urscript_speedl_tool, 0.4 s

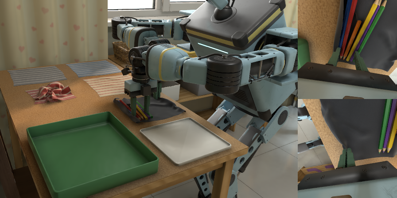R 58 489 1167, 1 100 -1, -86 0 -52, 2. L -9 481 996, 1 100 -1, 85 0 52, 43. Base. Camera 506, 2 40 92, 100 -5 0

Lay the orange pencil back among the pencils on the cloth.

speedl(in_tool([0.000, 0.000, 0.000, 0.00, 0.00, 0.00]), a=5) # right
rq_move(243) # right
speedl(in_tool([0.002, 0.000, -0.013, -0.02, 0.00, 0.02]), a=5) # left
rq_move(162) # left
set_base([0.000, 0.000, 0.000])
